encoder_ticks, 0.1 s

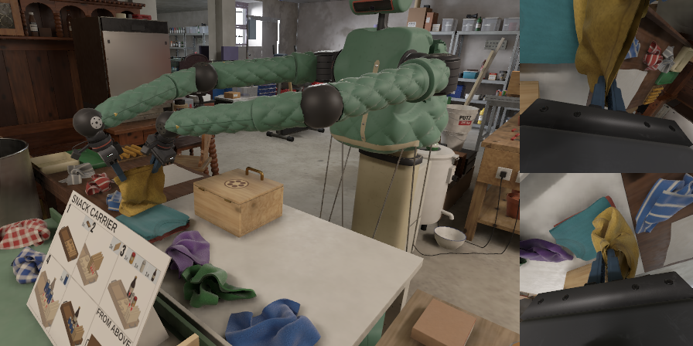R joints 87 27 -104 45 -74 97 -158, 984 -336 189, -36 2 -93, -8 -100 1, 7. L joints 84 0 -100 67 96 -47 76, 866 -349 191, 11 -52 -85, 18 -83 53, 7. Torso joints 786. Camera 1326 798 616, -60 -72 -35, -77 63 2
3037,2350,869,2562,1203,3151,256,7,3009,2042,911,2805,3138,1515,2913,7,786

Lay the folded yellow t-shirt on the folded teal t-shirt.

3034,2341,866,2575,1198,3147,272,7,3005,2064,908,2830,3128,1521,2919,7,786
